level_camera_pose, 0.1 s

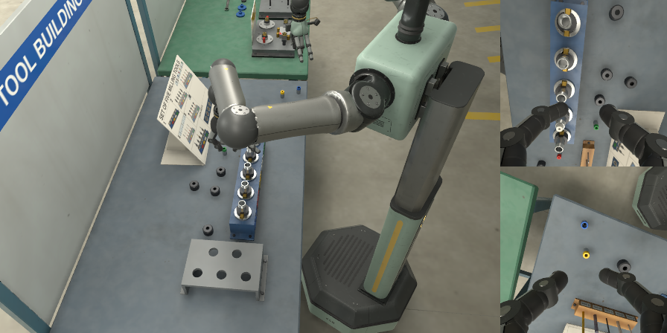R 158 1092 1636, -1 100 -1, 33 0 -94, 32, tips 0 -26 145, 23 101 131, 0 24 147, -23 101 131. L -124 1031 984, 0 100 1, -100 0 8, 32, tips 0 26 145, 23 -103 129, 0 -24 146, -23 -102 129. Base. Camera 1346, -4 75 66, 100 5 0
R539773659499600499533500406032t500500500i500500500m500500500r500500500 L469758496500600501400500508032t500500500i500500500m500500500r500500500 B500500500

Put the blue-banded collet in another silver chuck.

R540778659499600499533500406031i500503498m500500499r500503498
